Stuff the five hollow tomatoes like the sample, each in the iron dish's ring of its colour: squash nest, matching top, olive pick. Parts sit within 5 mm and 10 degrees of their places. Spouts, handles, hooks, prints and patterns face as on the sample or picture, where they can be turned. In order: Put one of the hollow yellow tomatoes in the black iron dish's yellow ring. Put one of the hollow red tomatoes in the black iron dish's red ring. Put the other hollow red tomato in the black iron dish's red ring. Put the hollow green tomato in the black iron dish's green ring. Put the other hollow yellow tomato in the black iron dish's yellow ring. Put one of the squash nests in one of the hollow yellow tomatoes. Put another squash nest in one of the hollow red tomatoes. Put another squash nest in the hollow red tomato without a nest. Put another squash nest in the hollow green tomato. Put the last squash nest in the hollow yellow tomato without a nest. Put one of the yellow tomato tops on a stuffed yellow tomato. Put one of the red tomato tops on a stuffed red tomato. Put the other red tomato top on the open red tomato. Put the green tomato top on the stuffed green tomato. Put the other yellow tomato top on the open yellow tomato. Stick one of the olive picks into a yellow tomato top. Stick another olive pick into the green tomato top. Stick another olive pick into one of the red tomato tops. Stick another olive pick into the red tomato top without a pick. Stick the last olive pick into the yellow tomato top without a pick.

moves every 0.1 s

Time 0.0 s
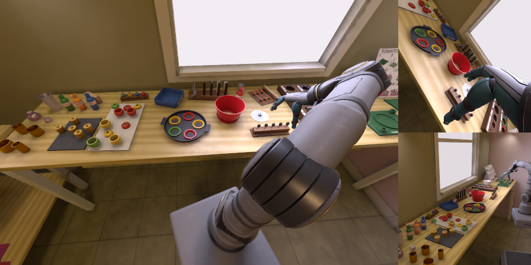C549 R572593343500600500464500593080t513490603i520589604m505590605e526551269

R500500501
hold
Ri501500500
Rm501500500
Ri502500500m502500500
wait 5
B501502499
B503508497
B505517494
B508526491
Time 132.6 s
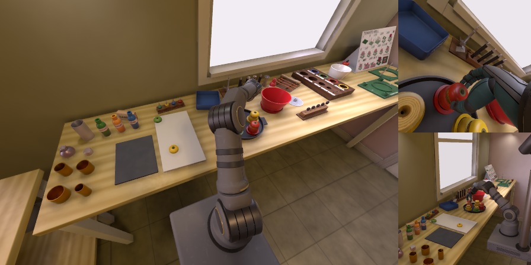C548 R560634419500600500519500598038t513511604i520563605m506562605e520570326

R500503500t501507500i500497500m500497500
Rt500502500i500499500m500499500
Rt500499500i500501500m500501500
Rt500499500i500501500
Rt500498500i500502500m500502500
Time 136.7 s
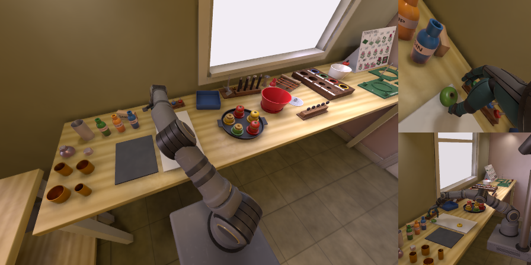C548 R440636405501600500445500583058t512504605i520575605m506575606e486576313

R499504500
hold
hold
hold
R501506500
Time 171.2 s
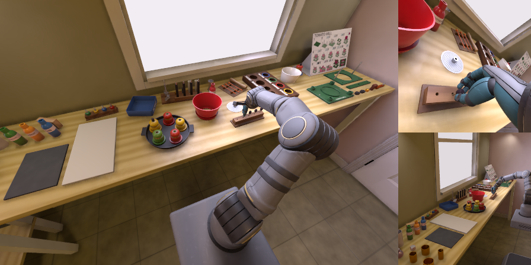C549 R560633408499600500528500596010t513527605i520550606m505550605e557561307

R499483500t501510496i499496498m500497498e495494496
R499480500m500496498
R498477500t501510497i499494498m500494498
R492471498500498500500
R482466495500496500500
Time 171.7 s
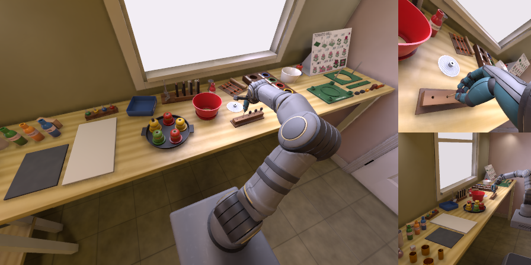C549 R559624407499600500527500596007t513529604i520550605m506549605e556559305

R466465489500492499500t500510497m499495498
R451468485500488499500
R439476481500485500500
R433482479499484500500
R430489478499483500500
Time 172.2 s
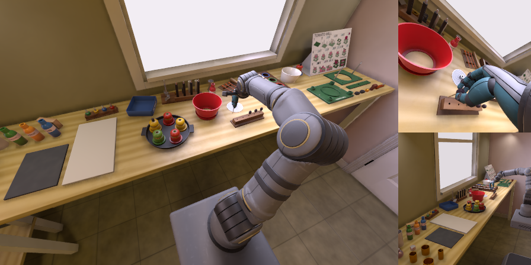C549 R542614402500600501513499599007t513529604i520550605m505549605e550553299

R429493478499483500500
R429496478500482500500
R429498478500482500500
R429499478500483501500
R428499478499483501500
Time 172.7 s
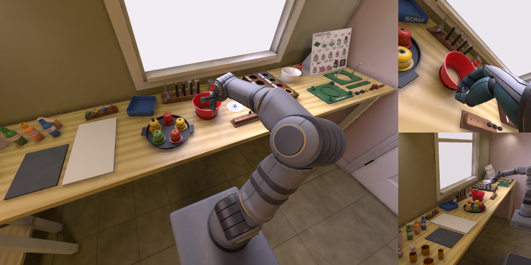C549 R512612393500600501488499599007t513529604i520549605m505549605e544549295

R428500478499483501500
R428500478500482500500
R429500477500482500500
R429500477500482500500
R429500478500483500500
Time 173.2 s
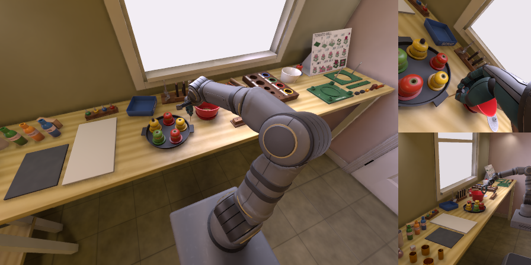C549 R484612384500600501465500594007t513529604i520549605m505549605e539548296

R429500478500483500500
R429500478500483501500
R430501478500483501500
R433503479500483501500
R439505481500485500500
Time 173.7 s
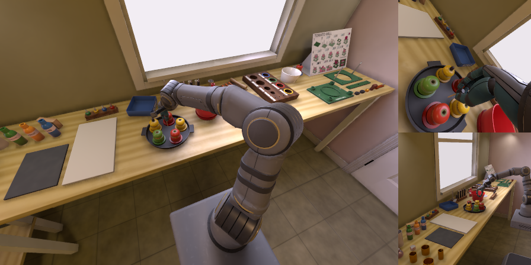C549 R458613375500600501445499584007t513529604i520549605m505549605e532549303

R452508485500488500500
R465510489500492500500
R480508494500495500500t499509497
R490505497
hold
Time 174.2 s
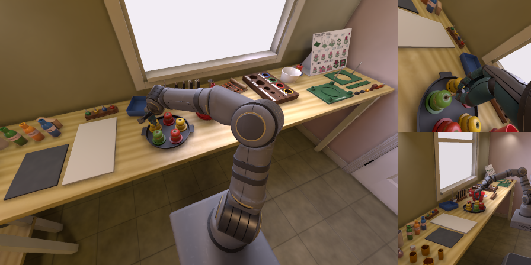C549 R446616372500600501437500578007t512529604i520549605m505549605e528552309

hold
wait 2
R500503502499500501500
R501507504
R501509504
R501508503
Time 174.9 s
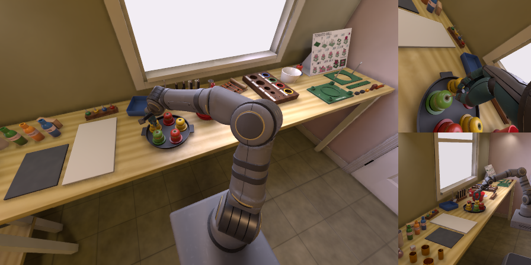C549 R446617372500600500437500578007t512529604i520549605m505549605e528552310

R501507501
R500507501
hold
R500503500t500507498i499497499m500496498
Rt500502499i500499499m500499499
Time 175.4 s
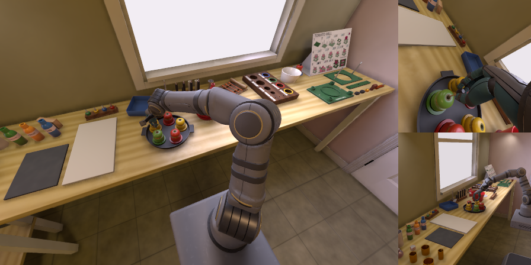C549 R446620373500600500437500578007t512529604i520549605m505549605e527553311

Rt500499500i500501500m500501500
Rt500499500i500501500m500501500
Rt500499500i500502500m500502500
Rt500498500i500502500m500502500
Ri500502500m500502500
Rm500502500
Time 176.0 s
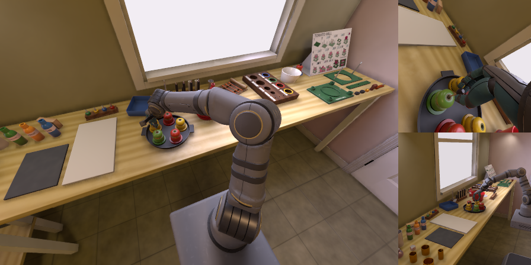C549 R446620372500600500437500578014t512526604i520553605m505552605e527553311

Rt500497500i500503500m500504500
R500494501t501494500i500506500m500507500
R500488501t501494500
R498483504
R496483507i500502500
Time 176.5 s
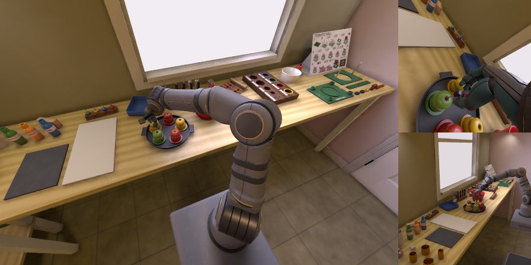C549 R446616373499600500437500578026t513520604i520558605m505559605e528553311

R492488511
R490495513
R492500511
R495504507
R499508503501500500500
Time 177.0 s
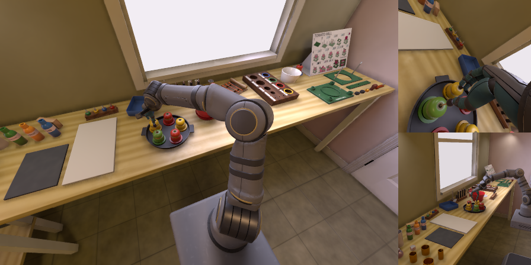C549 R443615376500600500437500578027t513520604i520559605m505559605e526555314

R500513501
R500518501
R500521501
R500522501
R501523501
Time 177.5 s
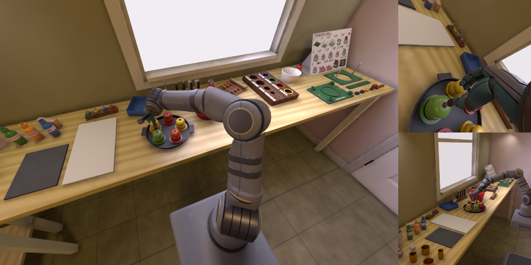C549 R443622377500600500437499578027t513520604i520559605m505559605e525556316

R501522500
R501520500t500499501
R500515500
hold
hold
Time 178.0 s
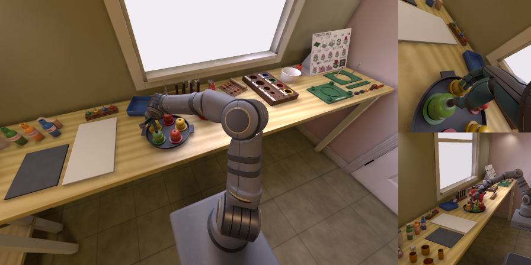C549 R442627377499600501437499578027t513520604i520559605m505559605e524557317

hold
hold
R501502501t499498501
R502496501
R503489502
R507482503500501500500t499497500
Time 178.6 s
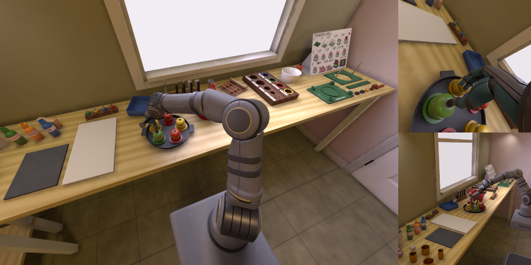C549 R443625377500600500437500578028t512519605i520559605m505559605e525556317

R521477506500505500500t500499499
R538478511500508500500t500501499
R556484515500512500500
R567490518500514500500
R572495520500516500500
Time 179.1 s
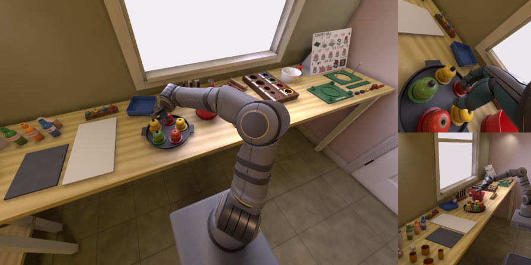C549 R460619382500600500448499585028t512519604i520559605m505559605e531553310

R575498521500516500500
R575500521500517500500e515492476
R576500521500517500500
R576500520500517499500
R576500521500516499500
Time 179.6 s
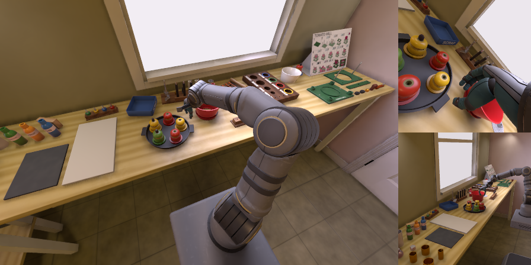C549 R488618390499600501468499595028t512519604i520559605m505559605e538550302

R576500521500516499500
R576500521500517500500
R576500521500517500500
R576500521500517500500
R575500521500516500500
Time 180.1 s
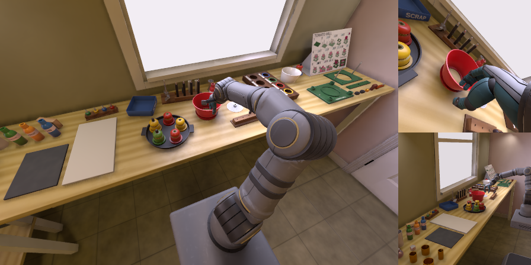C549 R517618398499600501489499599028t512519604i520559605m505559605e544551299

R576500521500516500500
R576501521500517499500
R576502520500517499500
R575504520500517500500
R574506520500516500500
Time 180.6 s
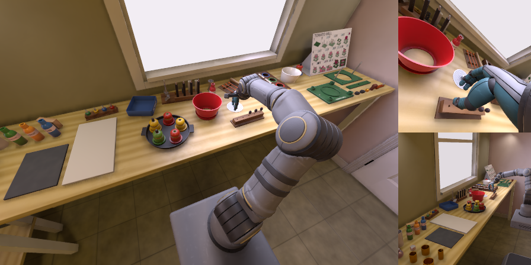C549 R546619406499600500511500599028t512519604i520559605m505559605e552555302

R571509520500516500500
R565512518500514499500
R550516514500511499500
R535517509500508499500
R519514505
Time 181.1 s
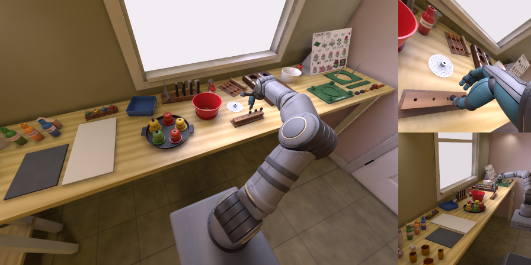C549 R567624412500600500527500596028t512519604i520559605m505559605e558563308

hold
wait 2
R500500501
hold
hold
R500506499
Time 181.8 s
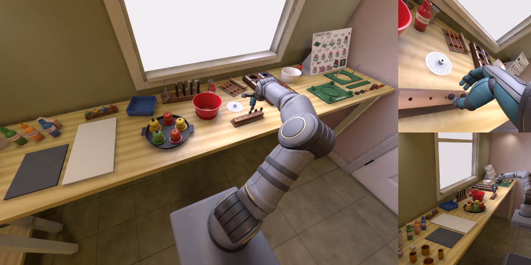C549 R569625412500600500528500596028t512519604i520559605m505559605e559564309

R500512498
R500519498
R499521499
R499519500
R500514500t500502500i500498500m500497500
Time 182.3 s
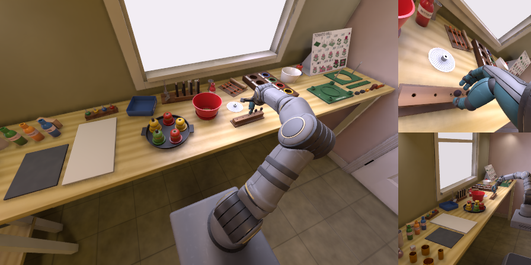C549 R569632412500600500528500596027t512519604i520559605m505559605e559564310

R500509500t500508500i500493500m500492500
Rt500511500i500489500m500489500
Rt500502500i499500500m500499500
Rt501506498i499498499m500497498
Rt500503500i500496500m500497500
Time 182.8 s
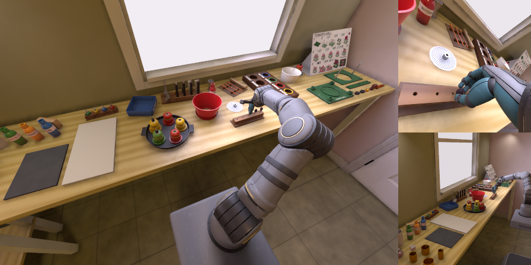C549 R569634412500600500528500596011t513528604i519553605m505551605e560565310

Ri501497500
R499496500t500498500i500502500m500501500
R499492500t500503499i499501500m500500499
R499487500t501508497i499498499m500498498
R500483500t501505498i500498499m500498499
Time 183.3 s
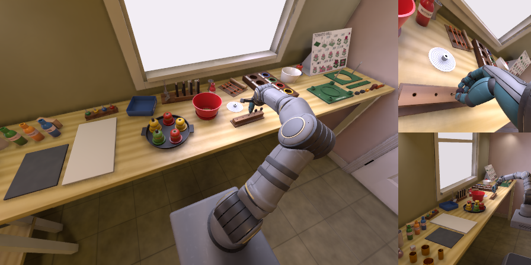C549 R569631412500600500528500596009t513530604i520552605m505550605e559564310

R500481500t500502499
R499478500t500503499i500498499m500498499
R491470500500498500500
R481462500500496500500
R462460498500493500500
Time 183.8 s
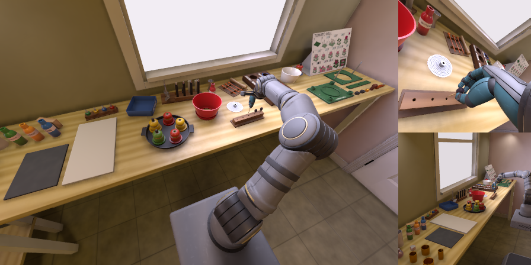C549 R566621411500600500526500597009t513529603i520552604m505550604e558562308

R446464497500490500500
R432472497500487500500
R425480497500485500500
R422486496499484500500
R420490496499484500500
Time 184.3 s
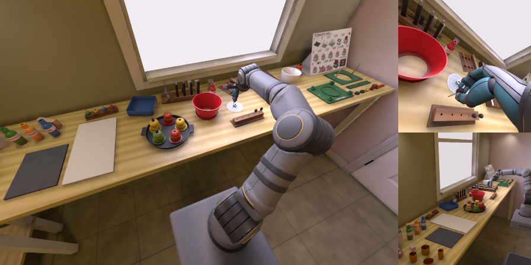C549 R540611410500600500508500600009t513529603i520552604m505550604e552557306

R420494496500484501500
R420497496500484501500
R420498496500484501500
R420499496500484500500
R420500496500485500500
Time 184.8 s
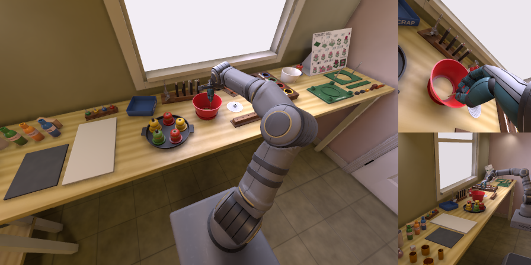C549 R509610408500600500487500599009t513529603i520552604m505550604e546556310

R420500496500485500500t500504499i499498500
R420500496500485500500
R420500496500484500500
R420501496500484500500i500497499
R420503496500484501500
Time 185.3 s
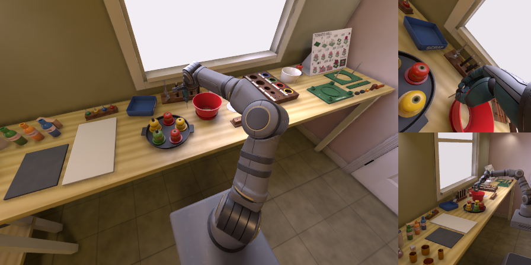C549 R478610407500600500467500594009t513530603i520552605m505550604e537560319

R424506496500485501500
R430509496500486501500
R445513497500489500500
R461514498500492500500
R478512499
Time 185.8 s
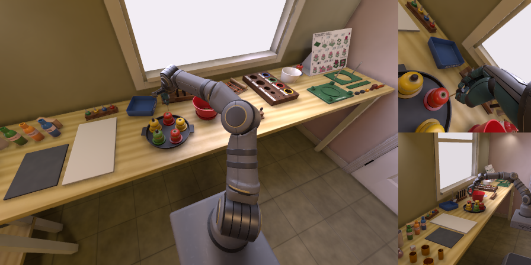C549 R456614405500600500453500588009t513529603i520552605m505550604e526567328

hold
hold
R499500500
hold
hold
R501504502499500502500
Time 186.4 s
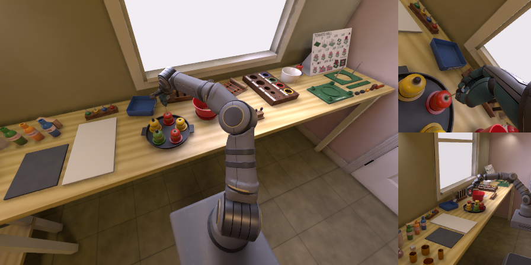C549 R454616405500600500452500588009t513529603i520552605m505550604e525568329

R503507503498500504500
R503509503
R502509502
R501508501
R501508500
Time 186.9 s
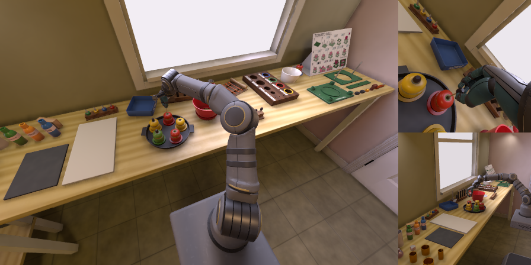C549 R454619406497600498452500588009t513529603i520552605m505550604e526569330

hold
hold
Rt500501500i500499500m500499500
R500499501t500499500i500501500m500501500
R500493501501500499500t500499500i500502500m500502500
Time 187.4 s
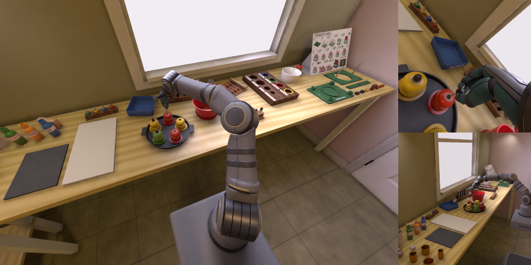C549 R454620406497600498452500588011t513528604i520553605m505551604e526569330

R499487501501500498500t500498500i500502500m500502500
R497483503502500497500t500497500i500503500m500503500
R495483506502500497500t500494500i500505500m500506500
R493488511t500494500m500506500
R492494514t500495501m500505501
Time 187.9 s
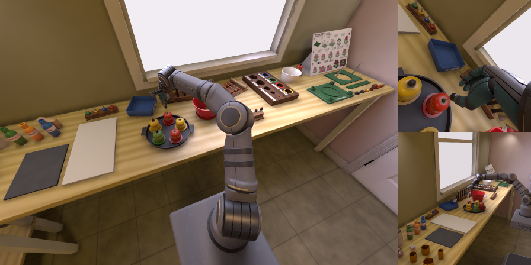C549 R453614408500600500452500588023t513522604i520558605m505557604e523569330

R493500512t500496501
R496503508
R499509503i500501500
R500513501
R500518500
